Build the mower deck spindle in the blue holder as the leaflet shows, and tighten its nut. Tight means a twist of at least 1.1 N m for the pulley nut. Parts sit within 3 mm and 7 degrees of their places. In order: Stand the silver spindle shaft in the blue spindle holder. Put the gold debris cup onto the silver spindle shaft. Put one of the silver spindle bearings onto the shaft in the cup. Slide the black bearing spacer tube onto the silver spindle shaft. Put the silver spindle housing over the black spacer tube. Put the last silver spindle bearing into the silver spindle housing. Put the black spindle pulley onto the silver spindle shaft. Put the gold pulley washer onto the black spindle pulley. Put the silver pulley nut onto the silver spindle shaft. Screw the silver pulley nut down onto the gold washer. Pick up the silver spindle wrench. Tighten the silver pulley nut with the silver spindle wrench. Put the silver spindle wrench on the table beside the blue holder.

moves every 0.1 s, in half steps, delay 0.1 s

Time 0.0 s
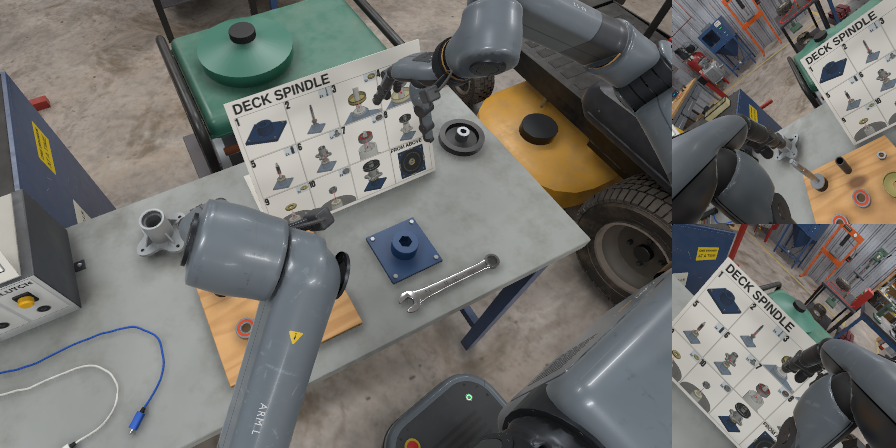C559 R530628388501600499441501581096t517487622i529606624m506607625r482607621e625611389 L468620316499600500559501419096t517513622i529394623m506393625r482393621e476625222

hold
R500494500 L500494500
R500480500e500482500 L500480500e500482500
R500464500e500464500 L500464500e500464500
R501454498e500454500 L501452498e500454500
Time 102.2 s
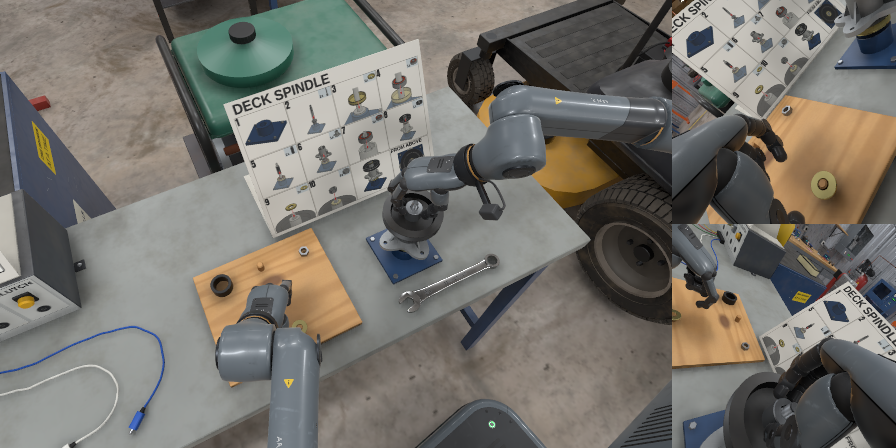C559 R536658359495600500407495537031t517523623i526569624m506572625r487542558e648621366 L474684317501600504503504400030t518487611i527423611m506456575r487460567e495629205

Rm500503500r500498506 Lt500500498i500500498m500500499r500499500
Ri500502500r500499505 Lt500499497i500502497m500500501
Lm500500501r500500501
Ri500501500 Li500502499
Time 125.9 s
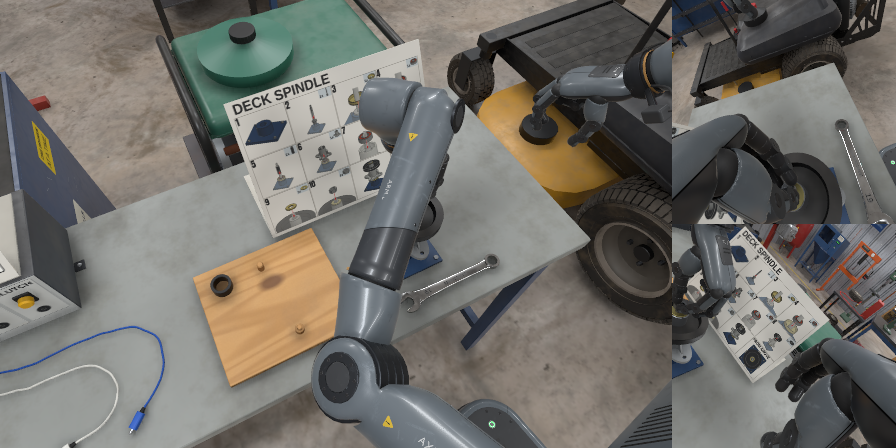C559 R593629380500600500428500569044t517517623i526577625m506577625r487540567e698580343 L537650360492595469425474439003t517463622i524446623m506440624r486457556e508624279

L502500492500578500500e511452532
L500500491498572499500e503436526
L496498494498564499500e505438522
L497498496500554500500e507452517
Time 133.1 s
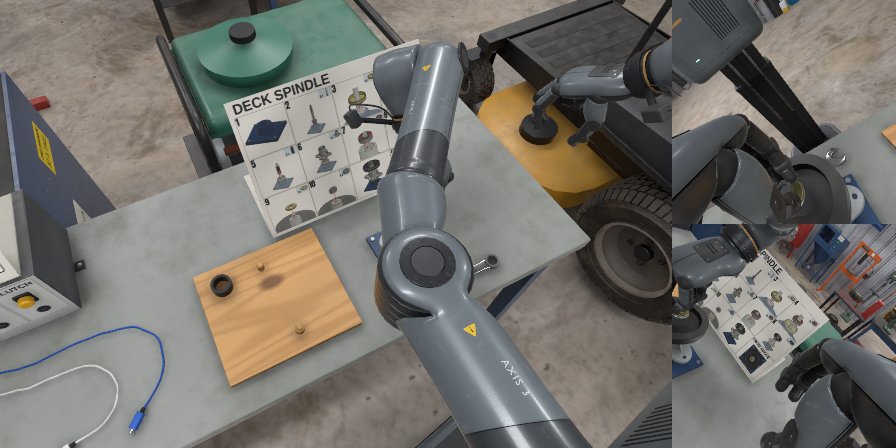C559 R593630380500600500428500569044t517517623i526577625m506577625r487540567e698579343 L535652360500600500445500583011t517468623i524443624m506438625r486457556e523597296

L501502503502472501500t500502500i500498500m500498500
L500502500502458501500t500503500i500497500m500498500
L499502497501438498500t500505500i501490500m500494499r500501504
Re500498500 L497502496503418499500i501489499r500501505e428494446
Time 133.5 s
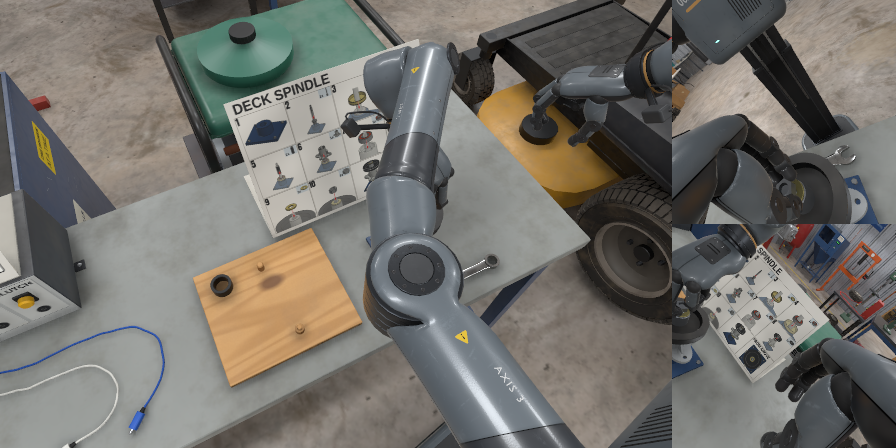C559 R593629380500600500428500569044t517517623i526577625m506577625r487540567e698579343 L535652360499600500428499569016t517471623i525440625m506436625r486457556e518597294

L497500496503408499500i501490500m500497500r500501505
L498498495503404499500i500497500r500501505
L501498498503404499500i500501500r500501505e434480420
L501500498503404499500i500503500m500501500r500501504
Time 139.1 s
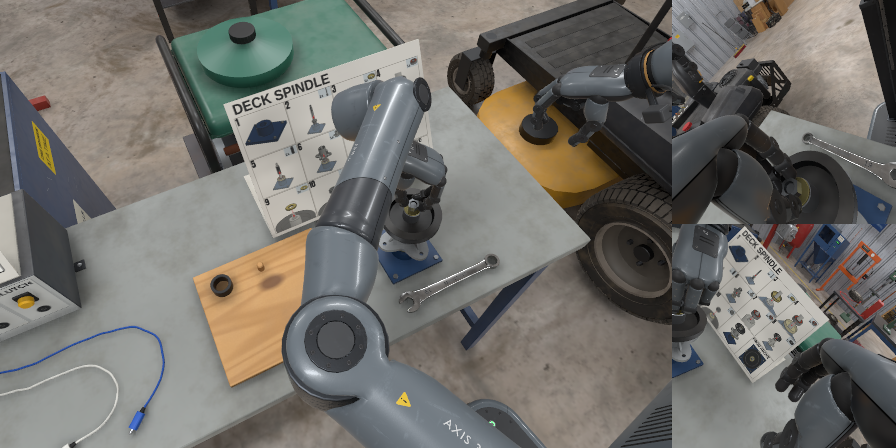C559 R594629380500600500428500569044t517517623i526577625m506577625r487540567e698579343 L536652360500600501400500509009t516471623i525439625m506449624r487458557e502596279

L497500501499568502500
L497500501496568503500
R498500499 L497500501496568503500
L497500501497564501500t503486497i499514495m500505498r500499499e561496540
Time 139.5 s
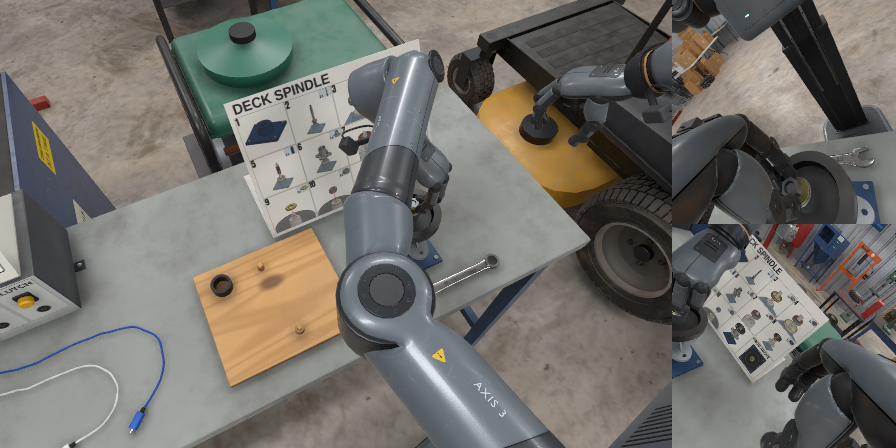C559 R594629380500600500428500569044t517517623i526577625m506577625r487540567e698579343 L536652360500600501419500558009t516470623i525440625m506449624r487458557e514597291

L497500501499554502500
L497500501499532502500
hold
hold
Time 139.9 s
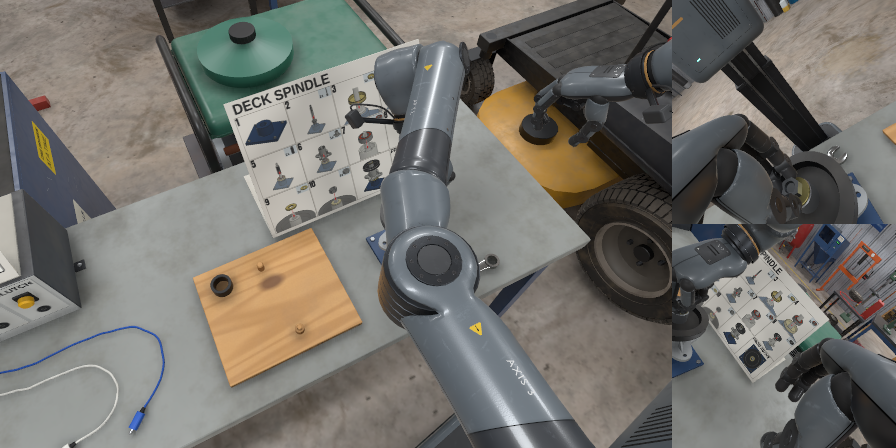C559 R594629380500600500428500569044t517517623i526577625m506577625r487540567e698579342 L536652360500600500447500585009t516470623i525440625m506450624r486457556e524597297

hold
L498500499499494502500t502489497i499511496m500503498
L498500499500488500500t501496499i500504499m500501499
L498500499500484500500t500501500i500499500m500499500
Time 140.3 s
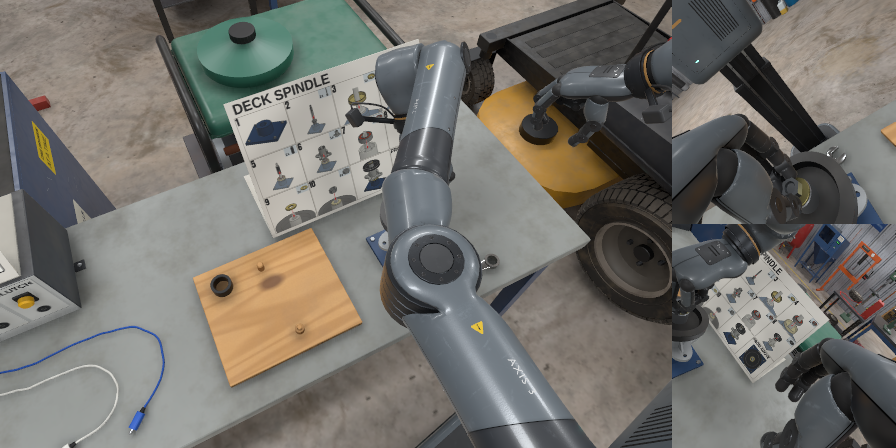C559 R594629380500600500428500569044t517517623i526577625m506577625r487540567e698579342 L536652360500600500446500584009t516471623i525440625m506449624r486457556e524597297

L498500499502478501500t500501500i500498500m500499500
L496502498502464501500t500502500i500498500m500498500
Re500498500 L497502496500448500500t500502500i500498500m500498500e454496471
L497502496501428498500t501505500i501494500m500493500r500501502
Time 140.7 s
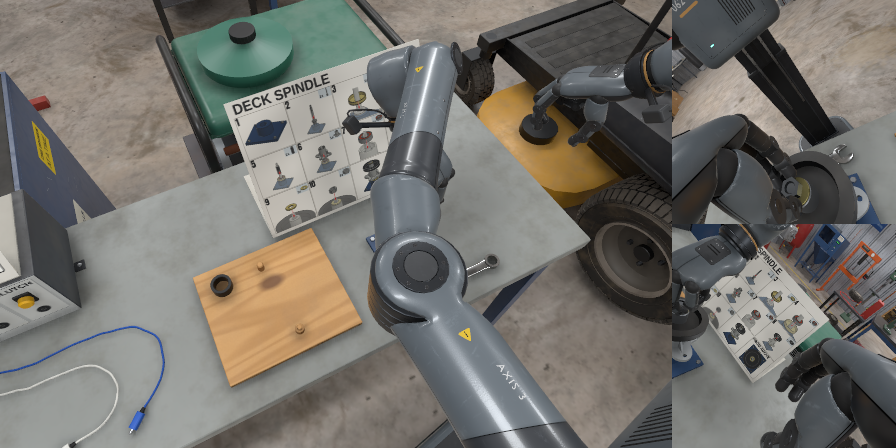C559 R594629380500600500428500569044t517517623i526577625m506577625r487540567e698579342 L535652361499600500428499569014t516473623i525438625m506446624r486457556e517597293

L495500496503410499500t501506500i501493500m500484500r500501505
L496500494503402499500t501504500i500495499m500483499r500501505e416488425
L500498496502402496500t501500500m500486499r500501505
L502498496502402496500t500497500r500501505
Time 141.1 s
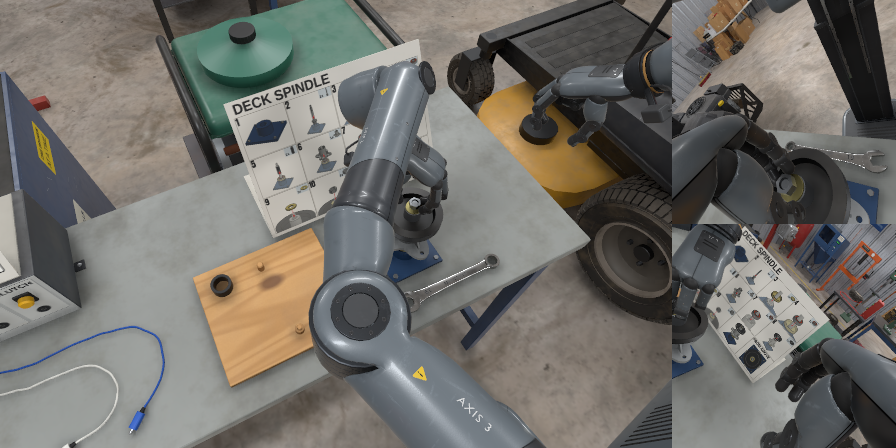C559 R593630380500600500428500569044t517517623i526577625m506577625r487540567e698579342 L534652360498600500401498510031t517478623i526431625m506429624r487458561e501595278

L504498497503400499500m500502501r500501505e448470420
L503498499503402499500i500501500m500506501
L503498499504406497500e477444438
L503498499504418497500e494430457
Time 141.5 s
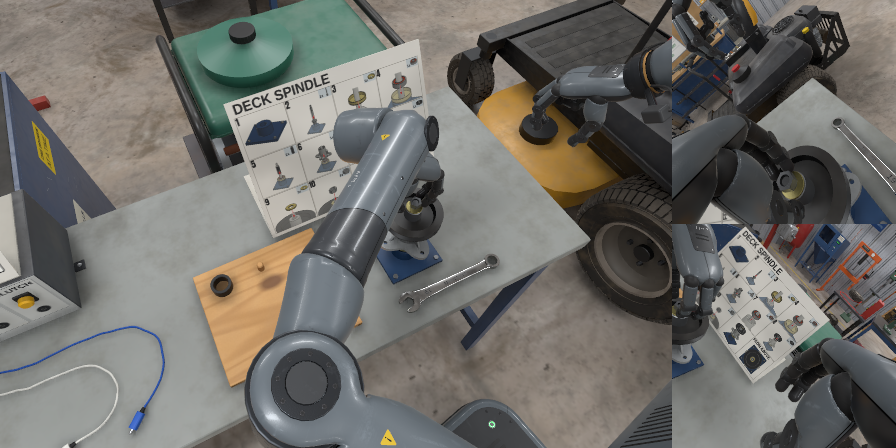C559 R593629380500600500428500569044t517517623i526577625m506577625r487540567e698579342 L535652360498600499414498449029t517475623i526430624m506429624r487459566e493589266

L501498498504428497500
L501498498503434499500i500502500
L503498499503436499500
L504500500503436499500e491516491
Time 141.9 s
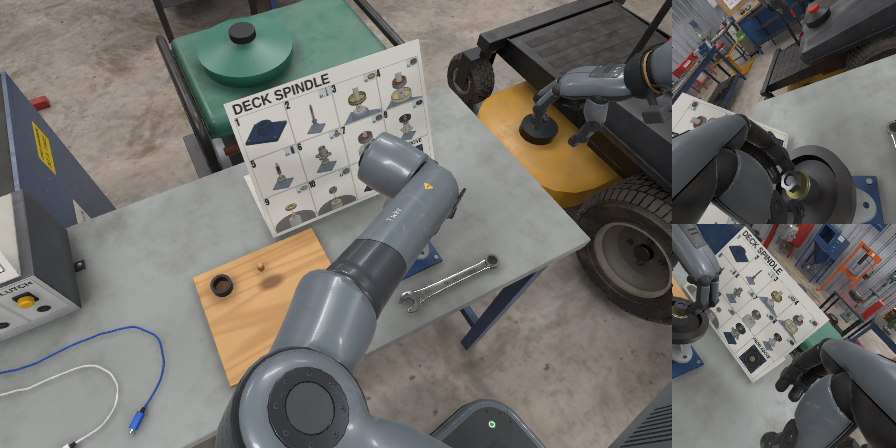C559 R594629380500600500428500569044t517517623i526577625m506577625r487540567e698579342 L535652360499600499461499408027t517475623i525431625m506431624r487459566e493575259

L504502500503434499500i500499500e482554496
L502502501503422499500i500499500
L504500502503412499500
L505498504502406501500
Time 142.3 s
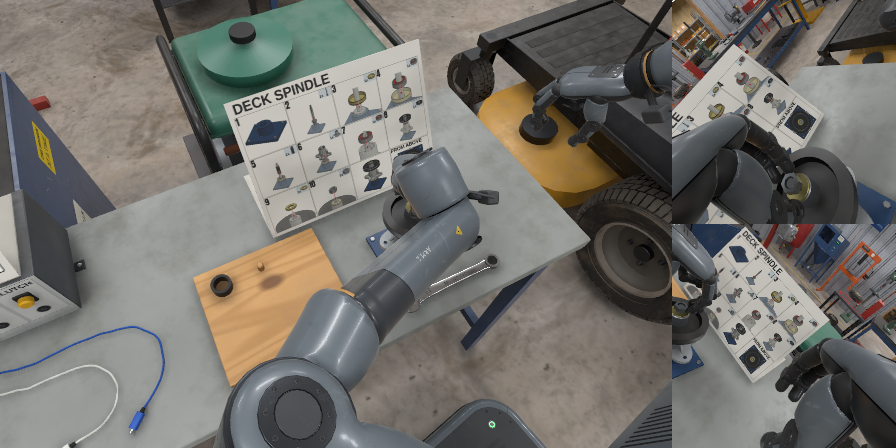C559 R593629379500600500428500569044t517517623i526577625m506577625r487540567e698579342 L535652360500600499507499400027t517475623i525431625m506431624r487459566e491582260

L505500504501404503500e534506567
L505498504501402503500
L503500504502404501500e551504575
L502500501502420501500e549496564
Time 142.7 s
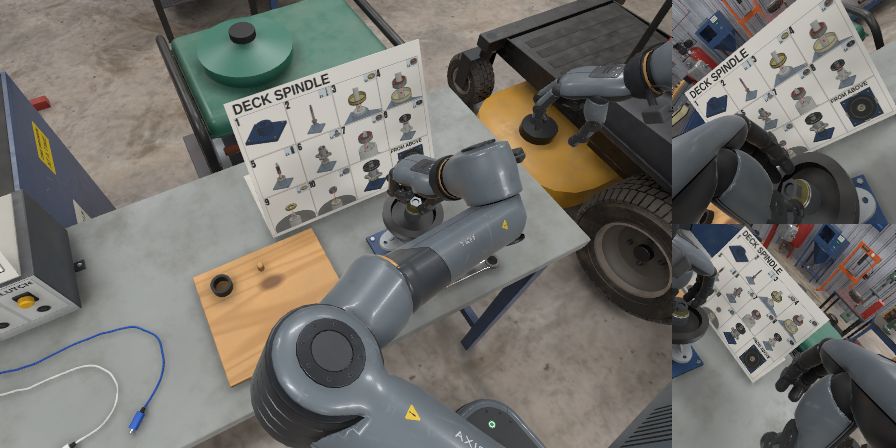C559 R594630380500600500428500569044t517517623i526577625m506577625r487540567e698579342 L536652361501600500572499430027t517475623i525431625m506431624r487459566e498585272

L502498501499438502500e542490547
L501498498499464502500
hold
hold
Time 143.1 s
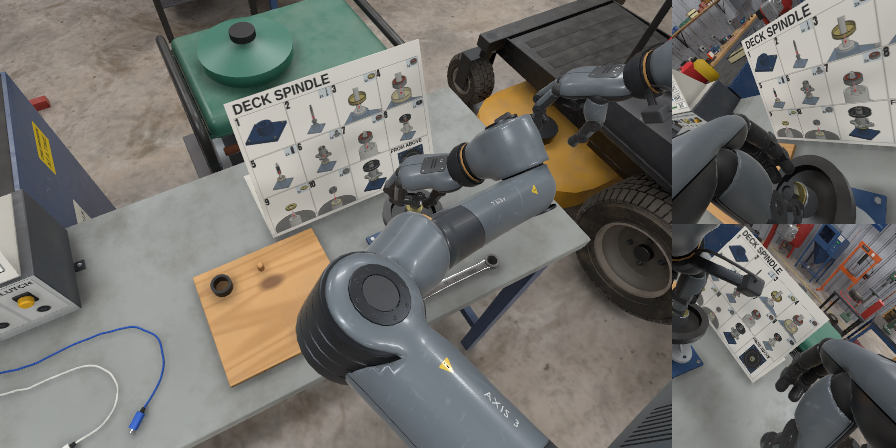C559 R594630380500600500428500569044t517517623i526577625m506577625r487540567e698579342 L536652361500600501596500471027t517475624i525431625m506431624r487459566e506584282

hold
L500500500498504499500t500498500i500502500m500502500
L500500500498510499500t500495500i500505500m500504500
L500500500500512500500m500504500
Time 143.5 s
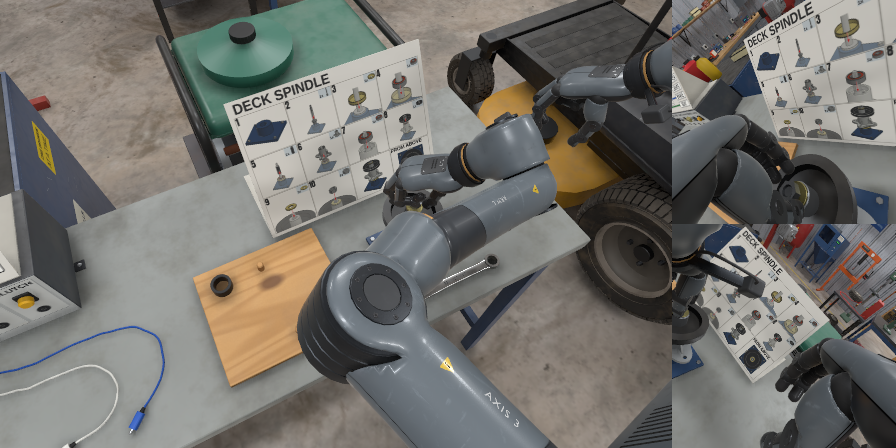C559 R593629380500600500428500569044t517517623i526577625m506577625r487540567e698579342 L536652361500600500595500470026t517475623i525432625m506432624r487459566e506584282

L501502498500512500500t500501500i500505500m500504500
L499502497500512500500i500505500m500504500
L498500499500512500500i500505500m500504500
L498500499500518500500i500505500m500505500
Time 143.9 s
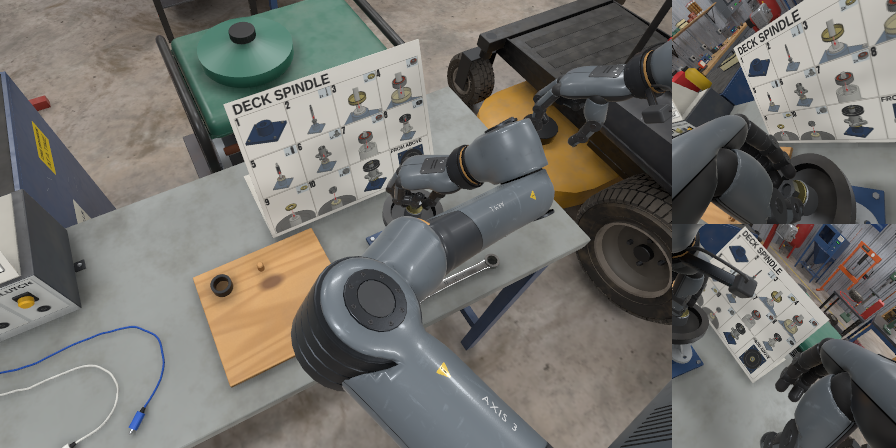C559 R593629380500600500428500569044t517517623i526577625m506577625r487540567e698579342 L536652361500600500592500460019t517474624i525439625m506438624r487459566e504583280

L500500500500528500500i500505500m500505500
L499500497498542499500t500499500i499505500m500505500
L497500496498556499500i500500499m500505500e472492460
L498502495498566499500i500500499m500505500
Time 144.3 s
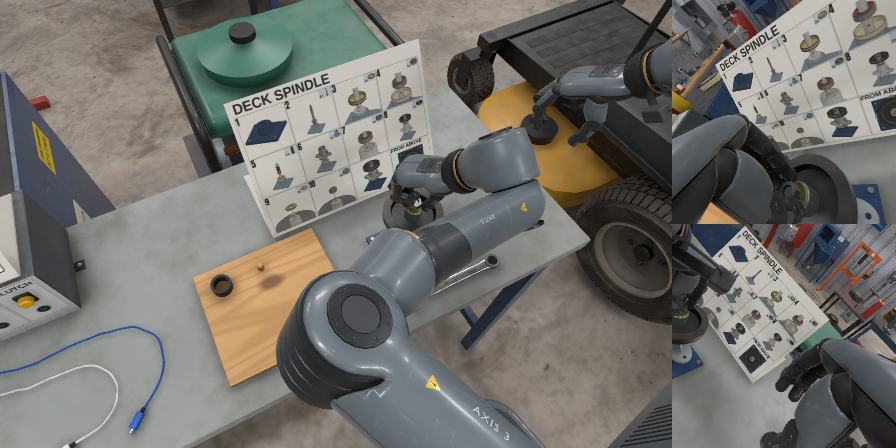C559 R594630380500600500428500569044t517517623i526577625m506577625r487540567e698579342 L536652361500600500578500438015t517475624i524443625m506444625r487459566e499582274

L500500496501568498500t500497500i500504499m500500499
L500500496501568498500t500491498i499508498m500501498r500500499
L502500496498570499500t501486496i499511497m500503497r500500497e478494454
L501500498498570499500t502483495i499512496m500505497
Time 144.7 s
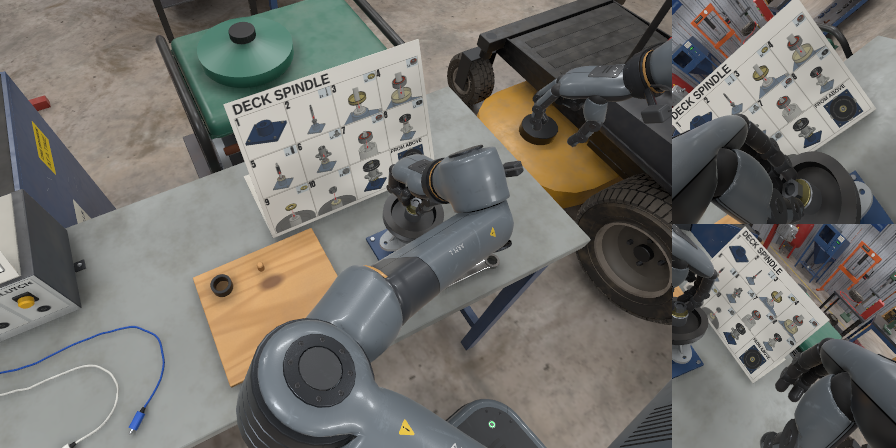C559 R593629380500600500428500569044t517517623i526577625m506577625r487540567e698579342 L535652360500600500537500407012t516472623i525442625m506446623r487459566e493582263

L499500497499570497500r500500497
L499500497499568497500t502486496i499513495m500503499r500500497
L497500496498568499500r500500497
L496500498498570499500r500500497
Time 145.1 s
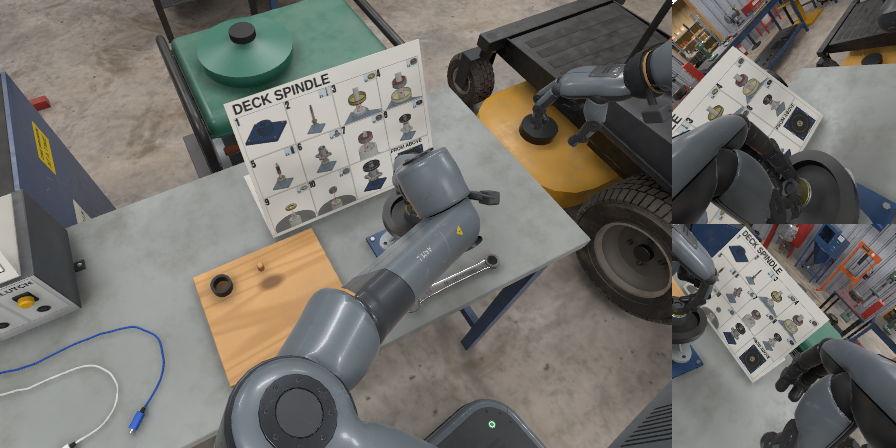C559 R593630380500600500428500569044t517517623i526577625m506577625r487540567e698579342 L536652360500600500492500400009t516471623i525441626m506448622r487459562e491581258

L496500498498568499500
L496500498498568499500t503486496i499514495r500499497
L497502496498570499500
L500502496498570499500
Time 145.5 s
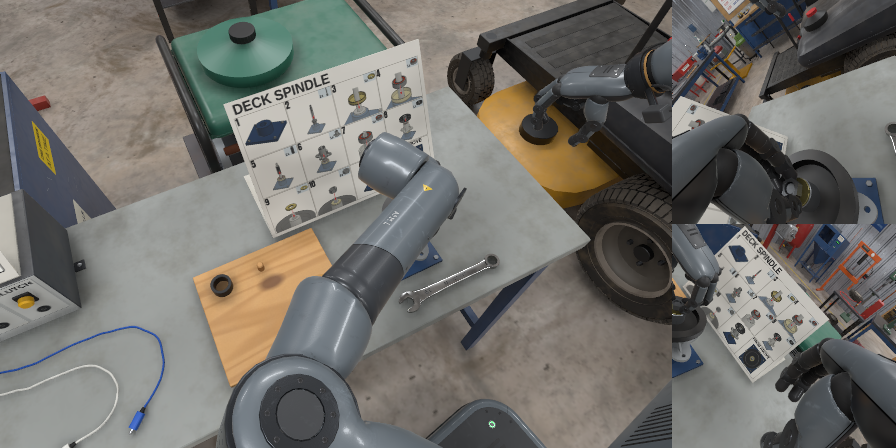C559 R594630380500600500428500569044t517517623i526577625m506577625r487540567e698579342 L535652360500600500443500418009t516471623i525441625m506448622r487459559e492582260

L499502497496570498500i499513496r500499499
L499502497496570500500e520536547
L499502497497570501500i499515495r500499499
L499502497497570501500
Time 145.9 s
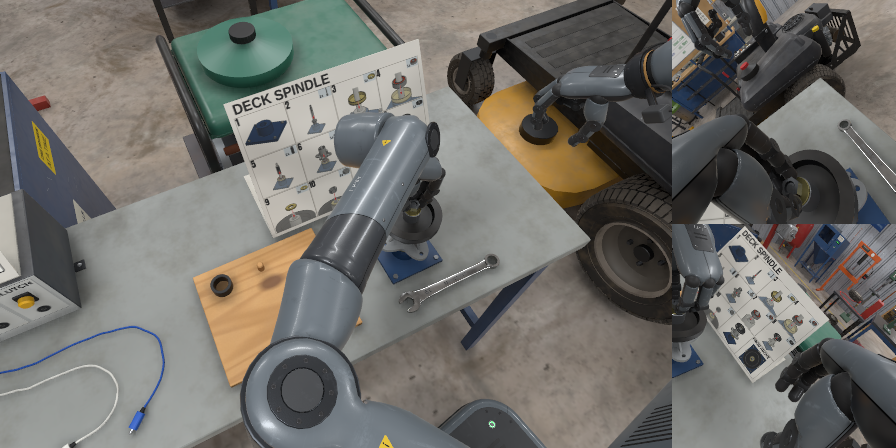C559 R594630380500600500428500569044t517517623i526577625m506577625r487540567e698579342 L535652360500600500409500458009t517470623i525440626m506448622r486458557e494591267

L497502496496570500500e540516559
L496502498496570500500
L496500498497570501500
L496500500497568501500
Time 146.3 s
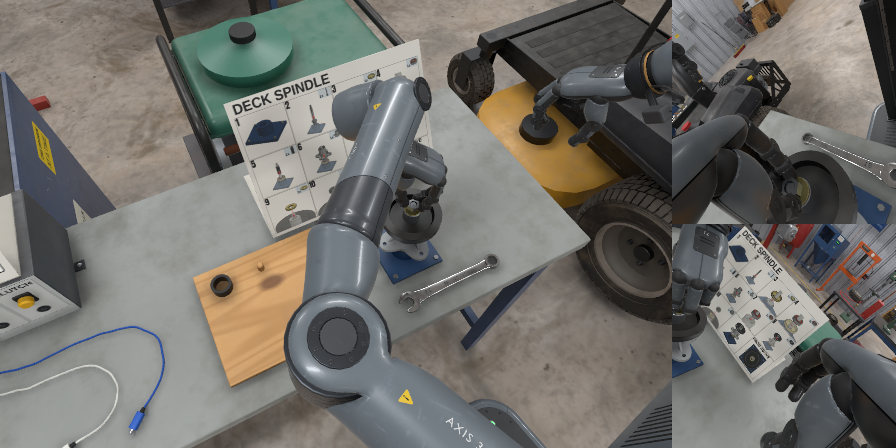C559 R594630380500600500428500569044t517517623i526577625m506577625r487540567e698579342 L536652360500600500400500509009t517470623i525441626m506448622r486457556e502596280

L496500500497568501500e560502555
L496500500497570501500
L497500501499570502500
L497500501499564502500
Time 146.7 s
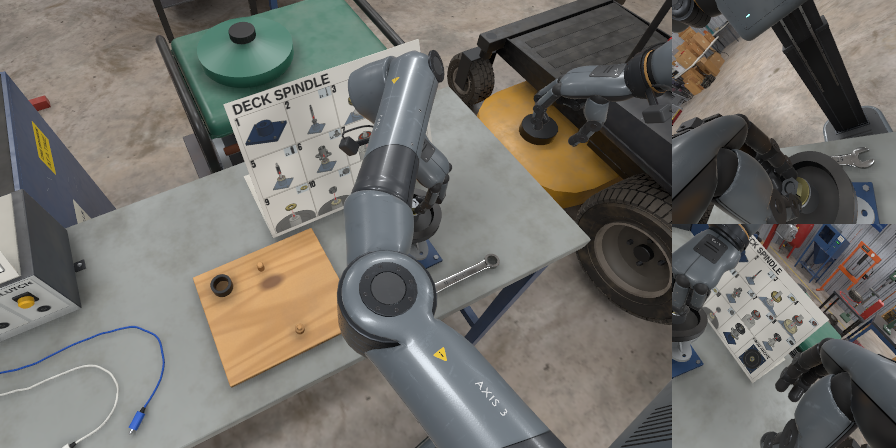C559 R594629380500600500428500569044t517517623i526577625m506577625r487540567e698579342 L536652360500600500418500558009t516470623i525441626m506448622r486457556e514597291

L496500503499554502500
L496500503499532502500
L497500501
hold
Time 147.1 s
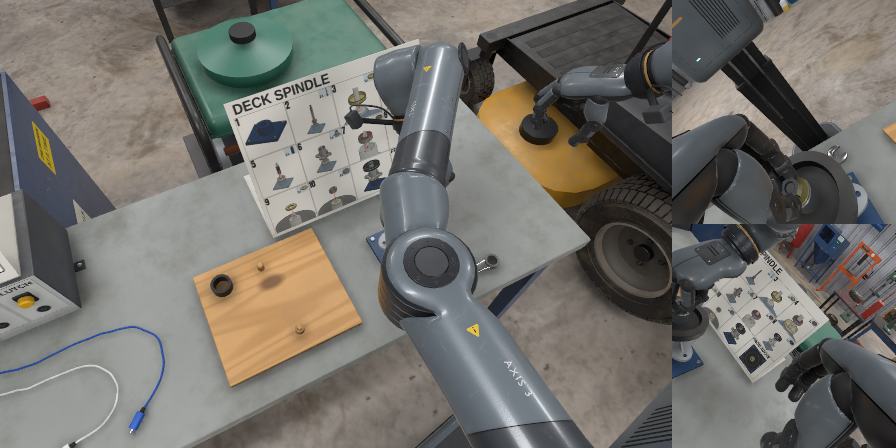C559 R594629380500600500428500569044t517517623i526577625m506577625r487540567e698579342 L536653361500600500446500584009t516470623i525441626m506448622r486457556e524598297

hold
L498500499499494502500t502494499i499508498m500501500
L498500499499488502500t501500500i500500501m500501500e495494497
L498500499500484500500t500501500i500499500m500499500
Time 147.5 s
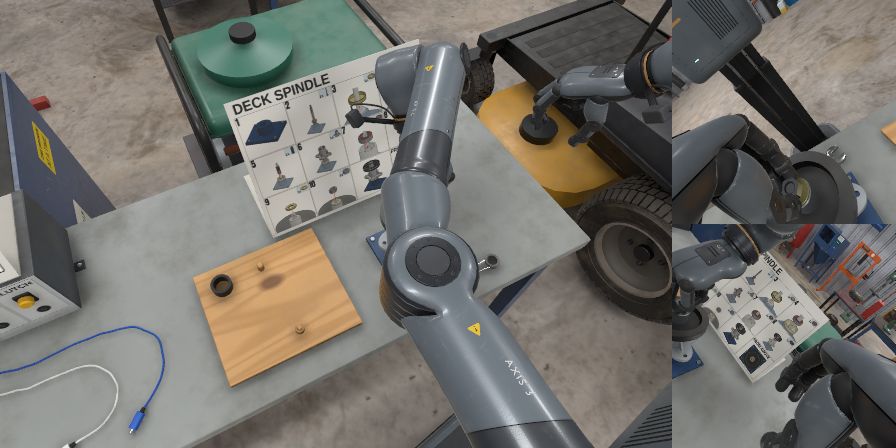C559 R594629380500600500428500569044t517517623i526577625m506577625r487540567e698579342 L536653360500600500445500584009t516471623i525441626m506448622r486457556e524598297

L496500498500478500500t500501500i500498500m500498500
L496502498500464500500t500502500i500497500m500497500
L499502497502448501500t500502500i500497499m500497500
L499502497503428499500t500507500i501491499m500487501r500501504e433496455
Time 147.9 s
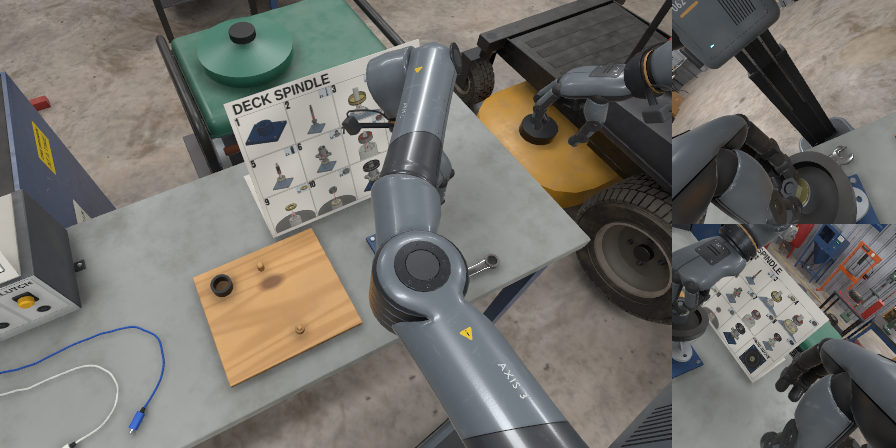C559 R594630380500600500428500569044t517517623i526577625m506577625r487540567e698579342 L535653361499600500431500573014t516473623i525438627m506445623r486457556e520597295

L497500496503410499500t501505500i501493499m500485501r500501505
L498500495501402498500t501503500m500486501r500501505e419492424
L500498496502402496500t500499500i500499499m500491500r500501505
L502498496504402497500t500497500i500501499m500500501r500501505e435476414
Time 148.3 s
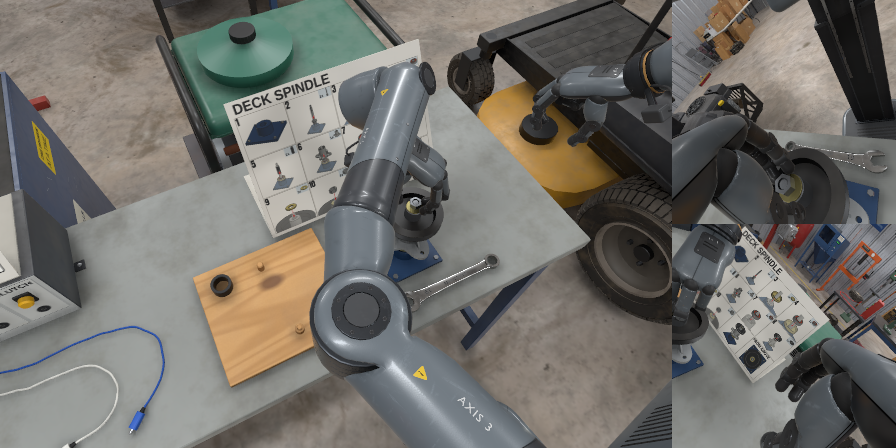C559 R593630380500600500428500569044t517517623i526577625m506577625r487540567e698579342 L535653360498600500402498519031t517478623i526431625m506430624r487458561e504596282

L503498499503402499500m500504500r500501504
L503498499503404499500
L503496499504406497500e477444438
L501496498504416497500m500501500e494426457
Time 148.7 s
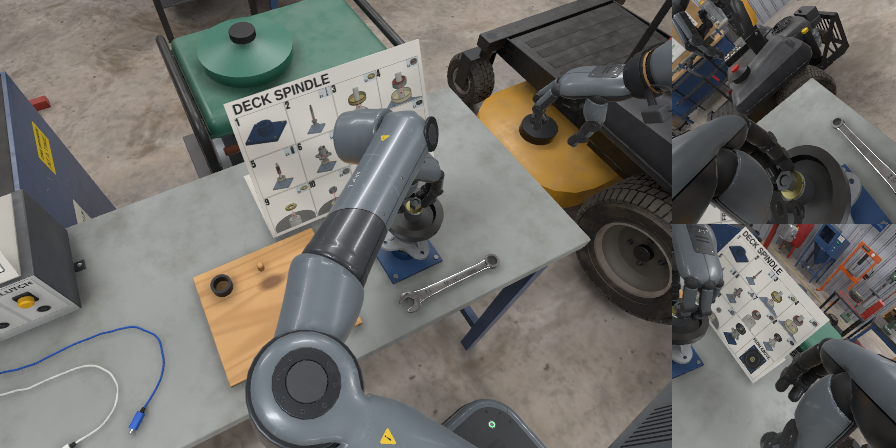C559 R593629380500600500428500569044t517517623i526577625m506577625r487540567e698579342 L535652360498600499414498449028t517475623i526431625m506430624r487460566e493590266

L501496498503428499500
L503498499503434499500
L504500500502434496500i500501500e498488486
L505500498502434496500e485534489
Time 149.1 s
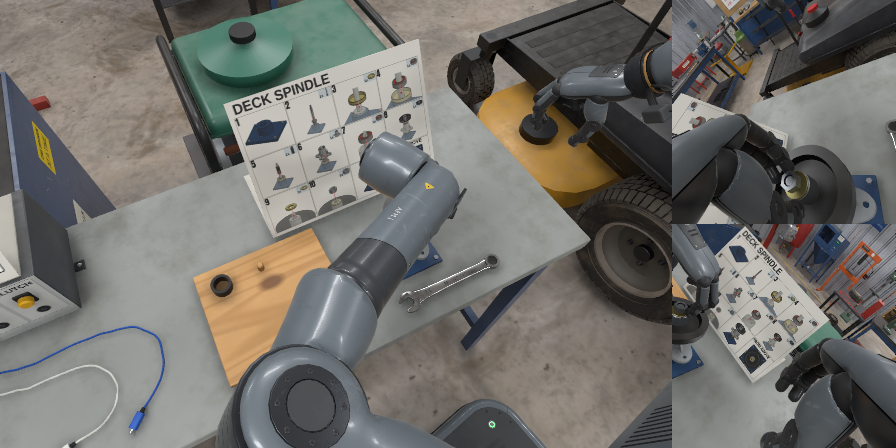C559 R594629380500600500428500569044t517517623i526577625m506577625r487540567e698579342 L535652360499600499455499411027t517475623i526431625m506431624r487460566e493576260

L503502499503432499500e486550498
L502500501504420502500
L505500503502408501500
L505498504502404501500e523506553
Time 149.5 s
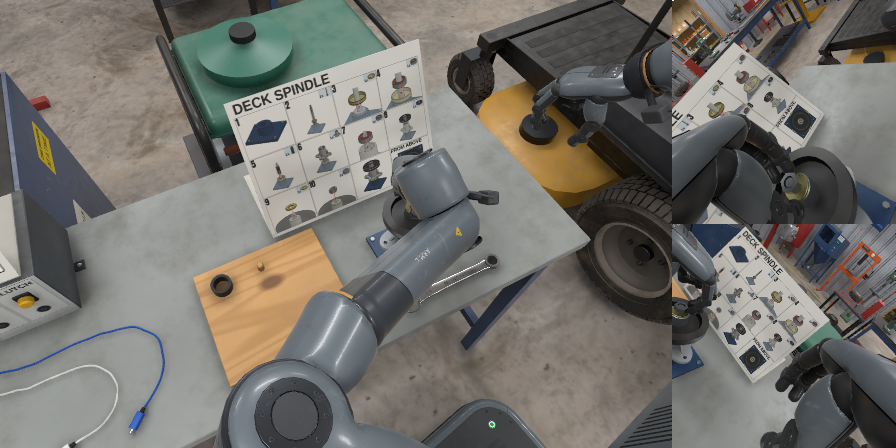C559 R593629379500600500428500569044t517517623i526577625m506577625r487540567e698579342 L535652360500600499509499400027t517475623i525432625m506431624r487460566e491583260

L505500504502404501500
L503500504501404503500e542502571
L502500501501406503500e550498572
L502498501501420503500e550488562
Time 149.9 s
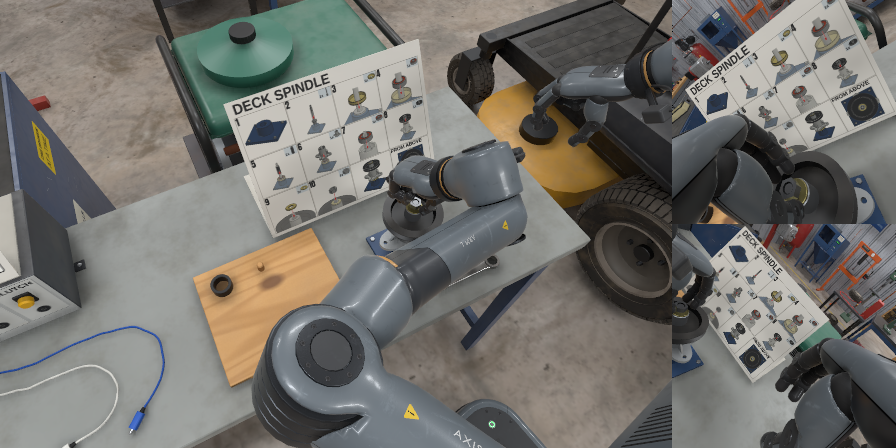C559 R594629380500600500428500569044t517517623i526577625m506577625r487540567e698579342 L536652360501600500579499439027t517475623i525432625m506431624r487460566e500585276

L504498502499440502500
L503498499499468502500
hold
hold
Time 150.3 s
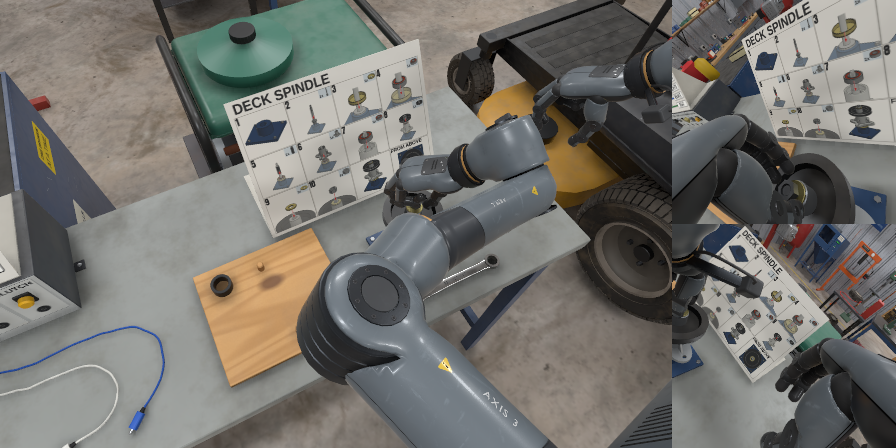C559 R594630380500600500428500569044t517517623i526577625m506577625r487540567e698579342 L536652361500600501596500471027t517475623i525432625m506431624r487460567e506584282

hold
L500502500498504499500t500498500i500502500m500502500
L502502501498510499500t500496500i500505500m500505500
L500500500500512500500
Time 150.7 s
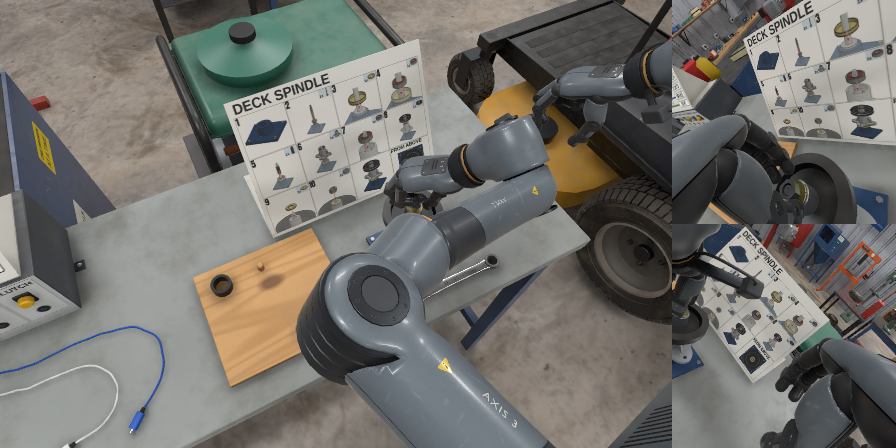C559 R593629379500600500428500569044t517517623i526577625m506577625r487540567e698579342 L536652360500600500595500470026t517475623i525432625m506432624r487460566e506584282

L498498499500512500500t500497500i500505500m500505500
L499500497500512500500t500497500i500505500m500505500
L501500498500512500500t500502500i500505500m500505500
L500500500500518500500i500505500m500505500
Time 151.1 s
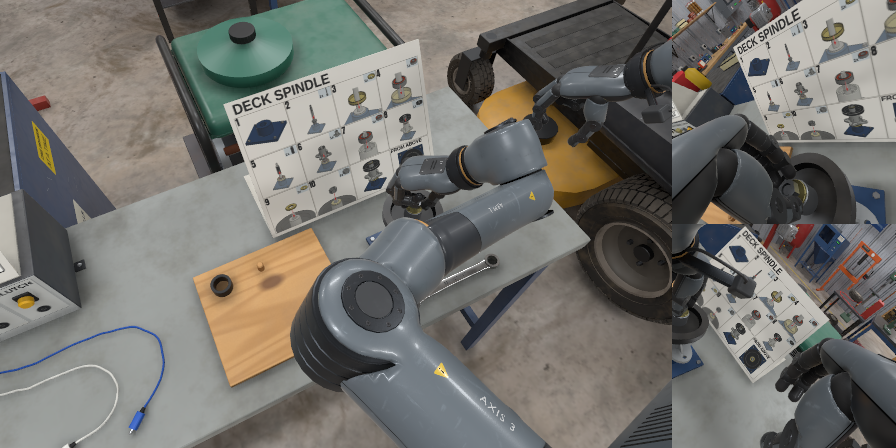C559 R593629380500600500428500569044t517517623i526577625m506577625r487540567e698579342 L536652360500600500592500460015t517471623i525439625m506439624r487460567e504584280

L498500499500528500500i500501500m500505500
L499500497498542499500t500498500i500501500m500501500
L499500497498558499500t500492499i500504499m500502499r500500499e470492457
L499502497498580499500t501486497i499507497m500504497r500500497
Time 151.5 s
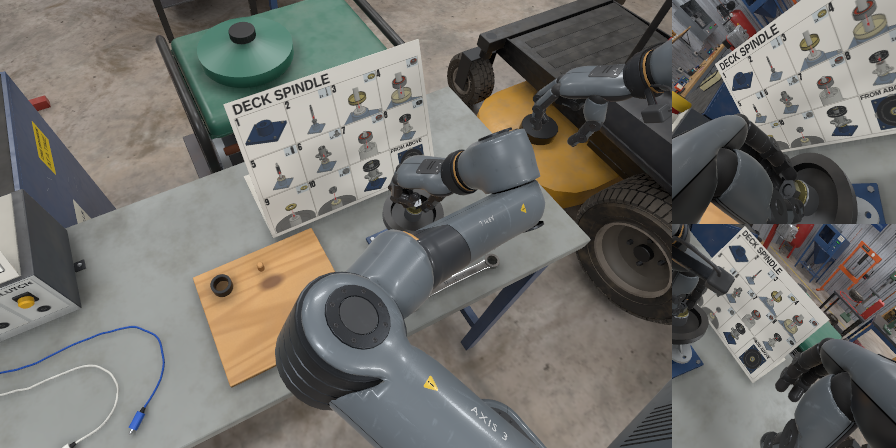C559 R593630380500600500428500569044t517517623i526577625m506577625r487540567e698579342 L536652361500600500582500442015t517474624i525441625m506443625r487460566e501584276

L497502496499596497500t501484496i499509497m500506497e458498429
L497502496499602497500i499510496r500500497
L497500496498602499500t501486496i499512496m500505498r500500497
L497500496499590497500r500500497e493474468
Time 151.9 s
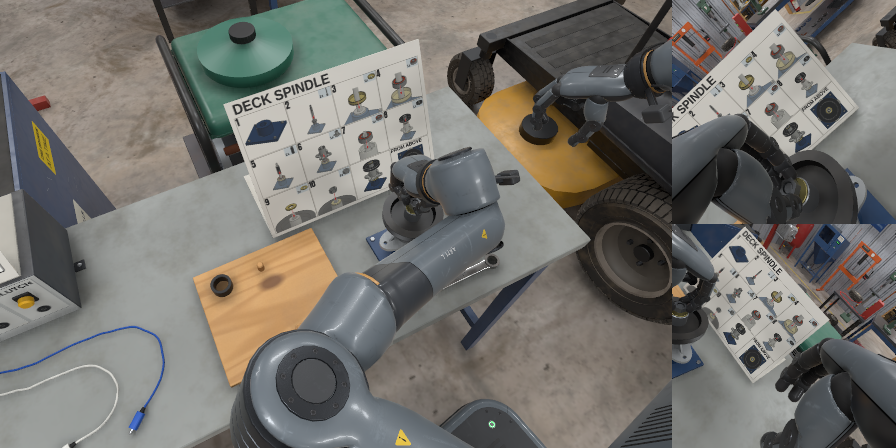C559 R593629380500600500428500569044t517517623i526577625m506577625r487540567e698579342 L536652360500600499527499404011t517470623i525440625m506445623r487460563e493583263

L496500498499576497500r500500497
L496500498498568499500r500500497
L496500498498566499500
L498502499498566499500m500504499r500499498e494538508
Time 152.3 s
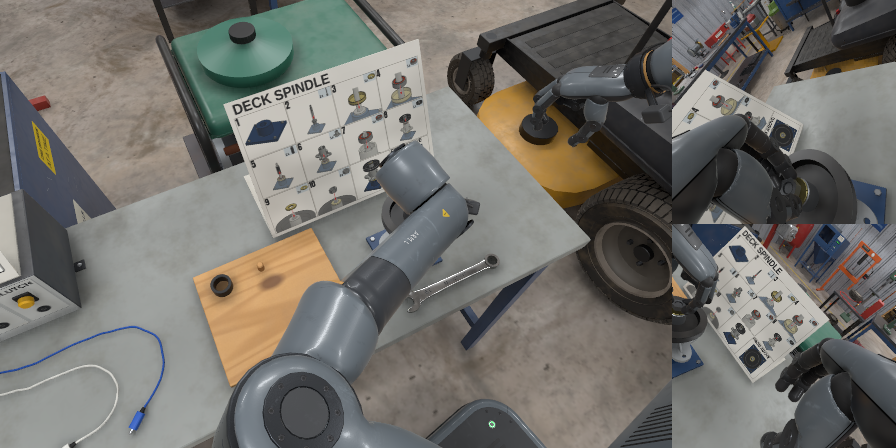C559 R594630380500600500428500569044t517517623i526577625m506577625r487540567e698579342 L536652360499600499466499406010t517470623i525441625m506445623r487460559e492578259

L500502500498568499500e490576515
L499502497496582498500e500588529
L499502497496596498500t502485496r500499499
L500504500496604498500
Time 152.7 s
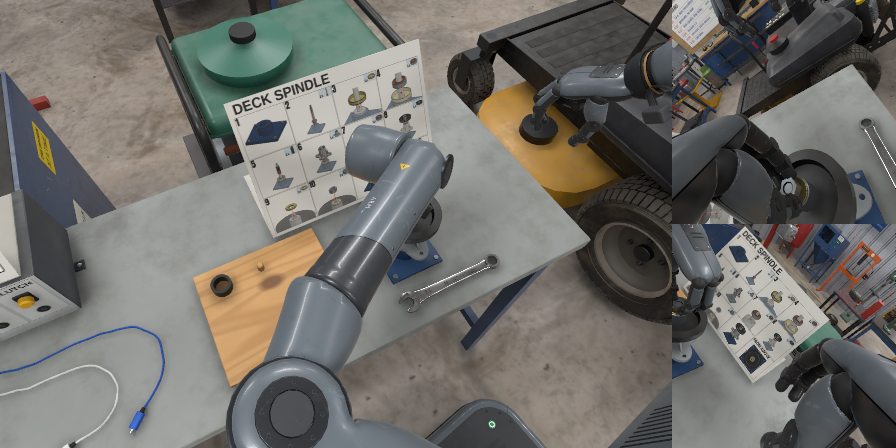C559 R593629379500600500428500569044t517517623i526577625m506577625r487540567e698579342 L535652360499600500422499438010t517470623i525441625m506445624r487459557e491591263

L500504500496604500500
L500502500497604501500e566514589
L500502500497604501500e577492590
L499502502496604503500
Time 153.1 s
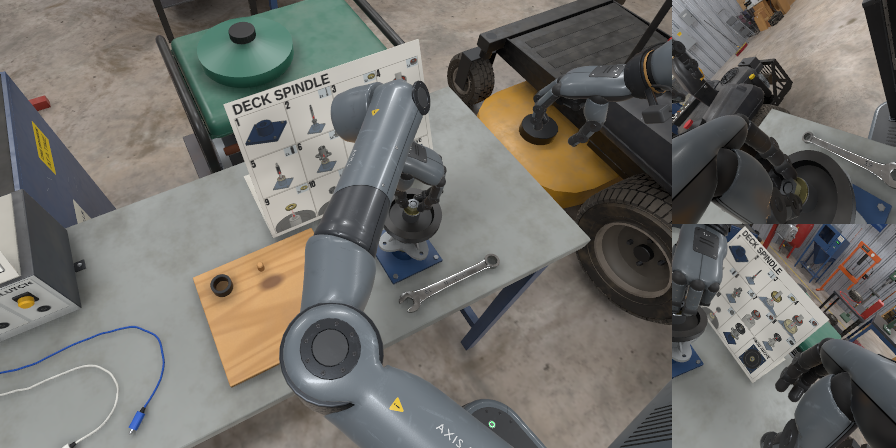C559 R594629380500600500428500569044t517517623i526577625m506577625r487540567e698579342 L535652360500600501401500511010t517470623i525441625m506445624r487458557e502599280

L499500502496602503500
L499500502496586503500
L499500502498564504500e560488537
L498500499498536504500
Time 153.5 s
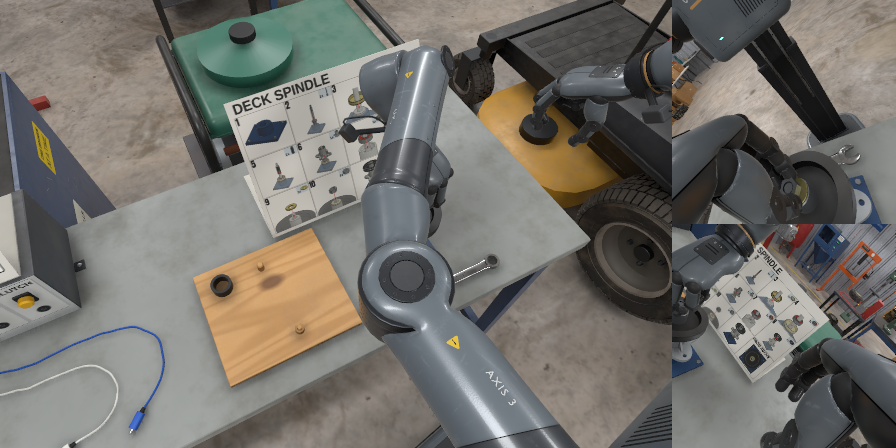C559 R594630380500600500428500569044t517517623i526577625m506577625r487540567e698579342 L536653360501600500433500575010t517470623i525441625m506445624r487458557e520599295

Lt501488497m500502499r500499500
L497498501499502502500t501490498i499510497m500501500
L497500501t501490497m500501499
hold
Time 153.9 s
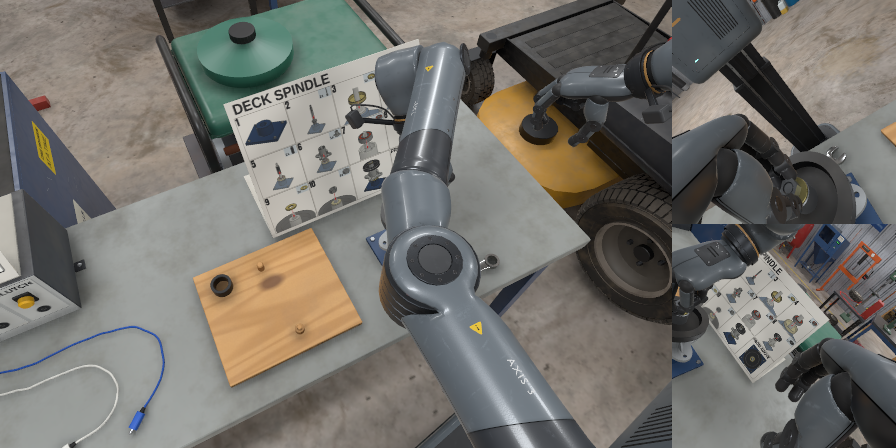C559 R593629379500600500428500569044t517517623i526577625m506577625r487540567e698579342 L536653360500600500446500584011t517470624i525441625m506445624r486457557e524597297

Lt501492498i499508497m500501499
L498500499502496501500t500497499i500503499m500501500
L498500499502490501500t500501500i500499500m500500501
L498500499500486500500t500501500i500499500m500499500
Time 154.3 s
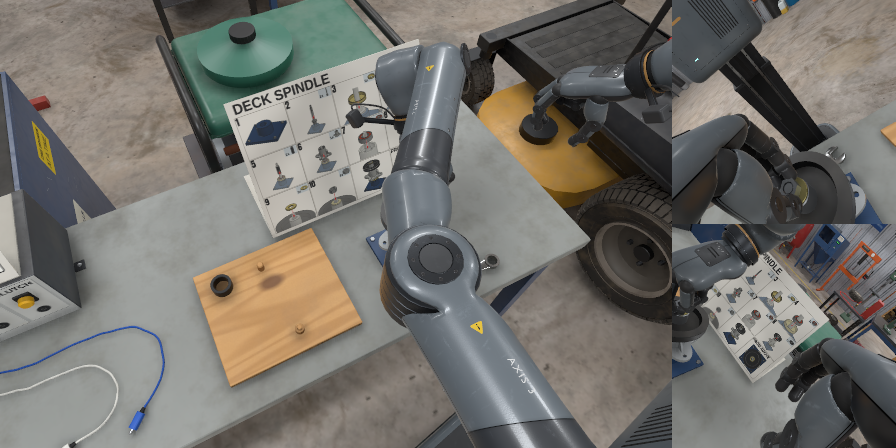C559 R594629380500600500428500569044t517517623i526577625m506577625r487540567e698579342 L536653360499600500445500584011t517471623i525440625m506445624r486457557e524597297

L498500499501480498500t500502500i500498500m500498500
L498500499501466498500t500502500i500498500m500497500
L498502499500450500500t501505500i501494500m500494500r500501501e460496477
L499502497502432501500i501492500m500488500r500501505
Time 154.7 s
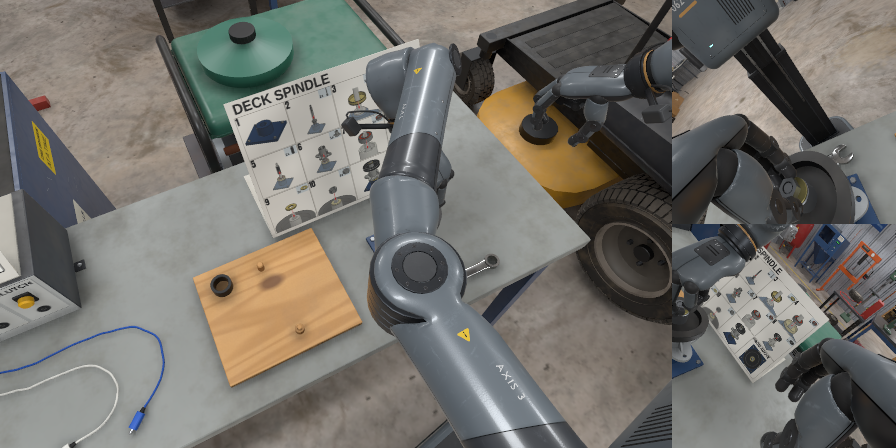C559 R594629380500600500428500569044t517517623i526577625m506577625r487540567e698579342 L535653360500600500432500573017t516473623i525438625m506442624r486457557e519598295

L497502496503414499500t500502500i501494499m500488499r500501505e423492439
L497500496503404499500t500499500i500498499m500491499r500501505
L499500497503402499500m500496500r500501505
L501498498504402497500m500502501r500501504e435480418
